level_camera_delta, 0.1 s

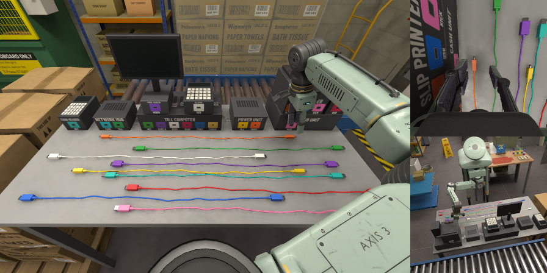R 330 411 474, 26 97 0, -1 0 -100, 42. Base. Head 0 45. Camera 496, 0 71 71, 100 0 0

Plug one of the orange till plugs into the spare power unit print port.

R495518505502499500481 B500500500
